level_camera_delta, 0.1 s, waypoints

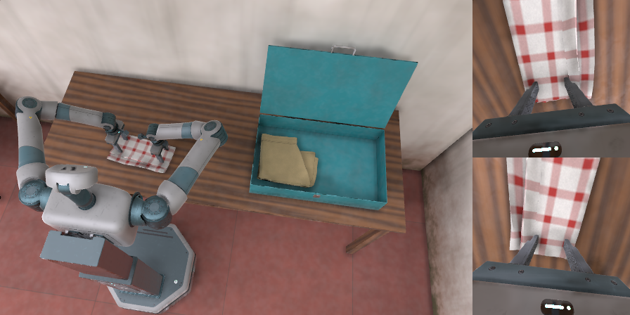R -386 1786 854, 0 100 1, 26 -1 97, 67. L -622 1786 916, 0 100 1, -25 1 -97, 68. Base. Camera 2601, 1 91 42, 100 -1 0

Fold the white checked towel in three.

R499502494500500500506 L498501494500500500506 B500501500
